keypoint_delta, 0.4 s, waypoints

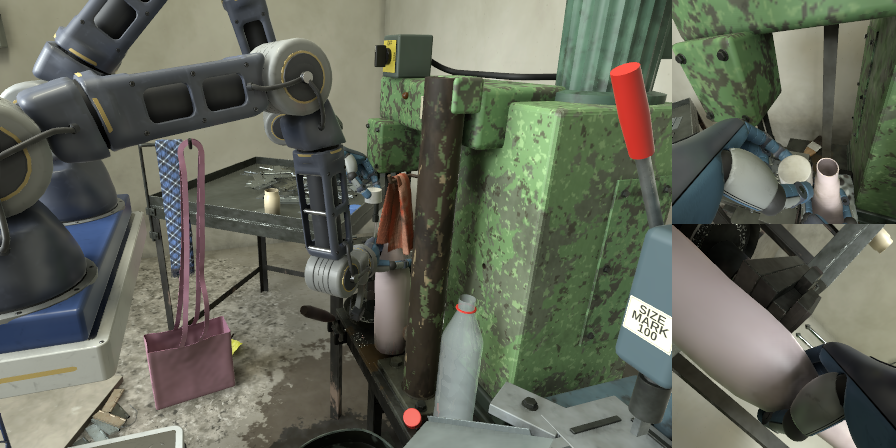R 140 392 837, 94 17 29, -29 0 96, 24, tips 12 21 103, 17 64 104, 3 51 105, -10 54 102. L 72 252 853, 54 77 -34, -54 1 -84, 17, tips 13 -19 104, 12 -58 105, 5 -38 53, -9 -36 47. Camera 1066, 0 35 94, 100 -1 0

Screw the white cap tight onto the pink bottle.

R500500500495501514504501486t503523493i500486498m501491497r500500500 L504507500521487505505487479t501472490i504526490m500500500r500501500
